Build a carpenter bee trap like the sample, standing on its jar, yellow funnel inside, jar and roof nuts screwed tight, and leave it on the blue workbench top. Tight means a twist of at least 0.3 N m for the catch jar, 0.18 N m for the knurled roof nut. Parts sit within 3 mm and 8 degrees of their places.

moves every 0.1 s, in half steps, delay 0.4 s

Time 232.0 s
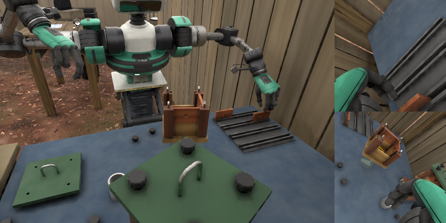C530 R428553401497599486597500475044t515517625i523576626m507576625r490540566l478539560e348544458 L608606447520598507469500595024t515473625i523434626m506433625r490460566l479461559e587552552

L499520502
hold
hold
hold
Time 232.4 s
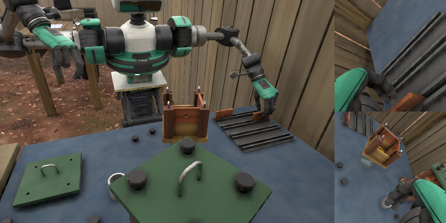C530 R428553401497599486597500475044t515517625i523576626m507576625r490540566l478539560e348544458 L607612447520598507467500594024t515473625i523434626m506433625r490460566l479461559e588552551

Lt500493500i500506500m500505500
hold
Lt500493500i500506500m500505500
Lt500494500i500506500m500505500
Lt500494500i500506500m500505500
Lt500494500i500506500m500506500
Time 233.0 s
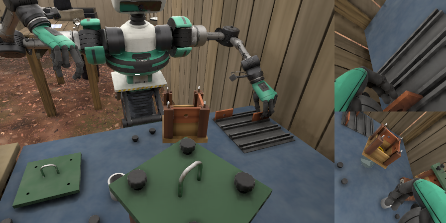C530 R428553401497599486597500475044t515517625i523576626m507576625r490540566l478539560e348544458 L607614447520598507467500594022t515472625i523435626m506435626r490460566l479461559e588552551

Lt500498499i500502499m500506499
Lt500494498i500504499m500501499
Lt501489496i499505498m500502498r500500499l500500499
Lt501484495i499507498m500503498r500500497l500500497
